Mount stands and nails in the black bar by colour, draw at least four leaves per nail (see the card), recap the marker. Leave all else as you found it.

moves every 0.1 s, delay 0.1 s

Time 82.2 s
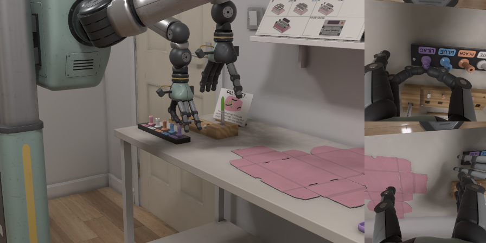C513 R530561609499600500444500583126t500425645i523574647m500574647r477574647e531478538 L496597652498600495445503584003t500512630i523422645m500492631r477412641e451497705

L499497500
hold
hold
Lt500491493m500516489
L498499500t500500499m500501500r500499500
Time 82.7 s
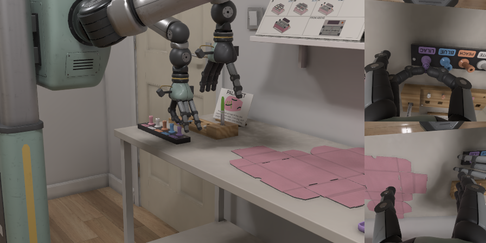C513 R530561610500600500444500583126t500425645i523574647m500574647r477574647e531478538 L496597652498600495445503584003t500512630i523422645m500492631r477412641e451496704

Lt500501500m500499500
L498500500t500501500
Lt500502500m500498500r500499500
L499501501i500495498m500497500r500498499
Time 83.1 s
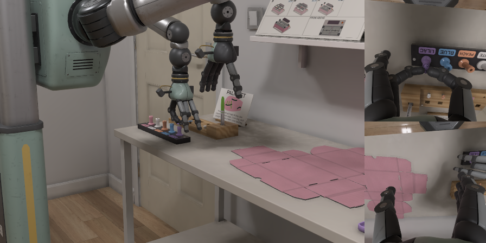C513 R530561609500600500444500583126t500425645i523574647m500574647r477574647e531478538 L496597651498600495445503584004t500513630i523422645m500491632r477412640e451496704

Lt500505500i500486492m500494500r500492495
Lt500507499i500485491m500492499r500494496
Lt500505499i500487491r500490492
Li500488491
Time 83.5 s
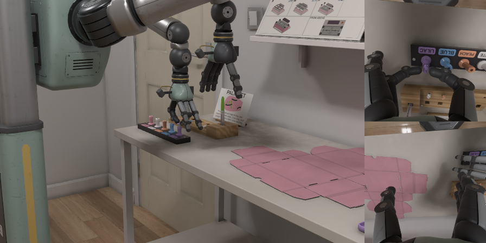C513 R530561609499600500444500583126t500425645i523574647m500574647r477574647e531478538 L496598652498600495445503584016t500518629i523410638m500485631r477406636e451497704

Lt500501500i500491493r500494495
L499498500r500496496
L499490501i500496497
L499481505
